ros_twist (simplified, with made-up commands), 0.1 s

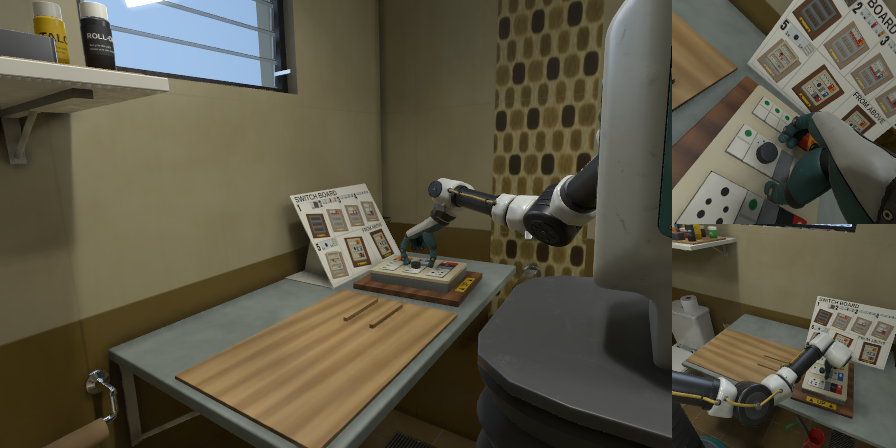R 522 -578 68, 1 -1 -100, 100 6 1, 55, tips 16 12 124, 24 82 125, 6 82 125, -10 40 66, -21 39 60. Base. Camera 52 448 393, 59 -79 -18, -81 -59 -4

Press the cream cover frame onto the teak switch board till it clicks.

twist: {linear: {x: 0.000, y: 0.000, z: 0.000}, angular: {x: 0.00, y: 0.00, z: 0.00}}
gripper: {position: 0.056}
thumb: {thumb_x: 0.000, thumb_y: 0.000, thumb_z: 0.000}
index: {index_x: 0.000, index_y: 0.000, index_z: 0.000}
middle: {middle_x: 0.000, middle_y: 0.010, middle_z: 0.006}
ring: {ring_x: 0.000, ring_y: 0.000, ring_z: 0.000}
little: {little_x: 0.000, little_y: 0.000, little_z: 0.000}
cmd_vel: {linear: {x: 0.000, y: 0.000}, angular: {z: 0.00}}
